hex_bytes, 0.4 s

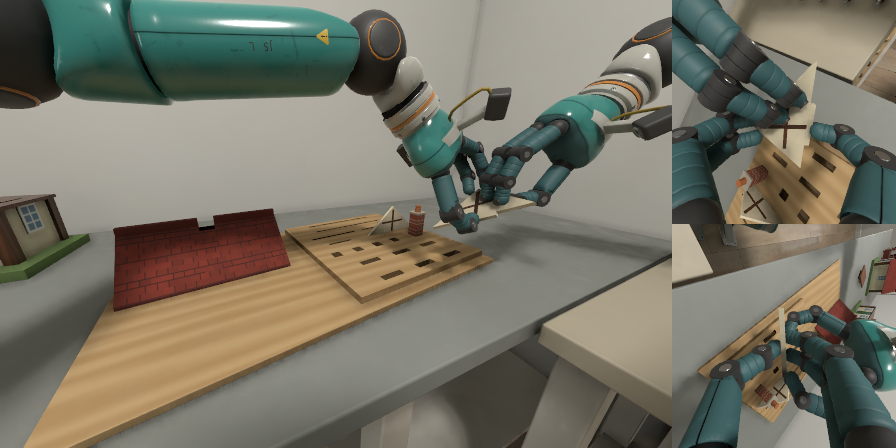R 215 57 290, -71 70 -10, -69 -72 -12, 0, tips 0 -9 145, 12 7 146, -12 7 146. L 199 72 308, 69 71 11, -44 54 -72, 48, tips 0 35 131, 12 -30 131, -12 -30 131. Base. Head -9 18. Camera 187, 0 31 95, 100 0 0

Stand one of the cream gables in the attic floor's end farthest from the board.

800800800800800800FFF80080080080080080080080080080080080080080080089980081D83F8007AB84F8007B2854800800800800800
